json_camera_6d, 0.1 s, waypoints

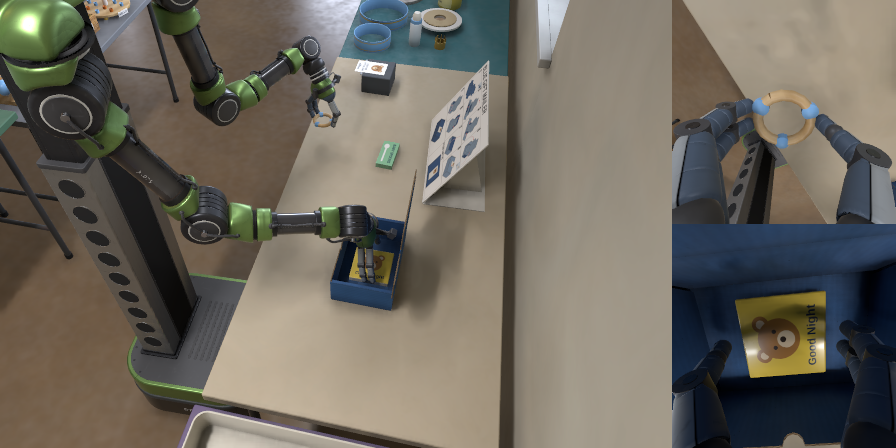R 102 96 1498, 21 68 70, -23 73 -65, 119, tips 0 -69 146, 12 68 147, -12 67 147. L -41 -356 1812, 0 64 77, 73 52 -44, 65, tips 0 43 145, 12 -40 147, -12 -40 146. Base. Camera 1243, -1 -66 -75
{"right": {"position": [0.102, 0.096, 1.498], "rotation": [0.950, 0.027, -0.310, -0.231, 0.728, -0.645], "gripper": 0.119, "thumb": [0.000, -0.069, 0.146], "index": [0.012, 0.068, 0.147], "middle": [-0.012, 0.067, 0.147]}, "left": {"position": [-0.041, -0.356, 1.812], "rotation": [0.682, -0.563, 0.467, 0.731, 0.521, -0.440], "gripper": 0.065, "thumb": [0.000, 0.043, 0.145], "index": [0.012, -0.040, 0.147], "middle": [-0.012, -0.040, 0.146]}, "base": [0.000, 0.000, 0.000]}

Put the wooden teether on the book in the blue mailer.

{"right": {"position": [0.101, 0.049, 1.444], "rotation": [0.950, 0.026, -0.310, -0.234, 0.717, -0.656], "gripper": 0.119, "thumb": [0.000, -0.069, 0.146], "index": [0.012, 0.067, 0.147], "middle": [-0.012, 0.067, 0.146]}, "left": {"position": [-0.040, -0.357, 1.812], "rotation": [0.682, -0.564, 0.466, 0.731, 0.520, -0.441], "gripper": 0.051, "thumb": [0.000, 0.031, 0.144], "index": [0.012, -0.031, 0.146], "middle": [-0.012, -0.030, 0.146]}, "base": [0.000, 0.000, 0.000]}
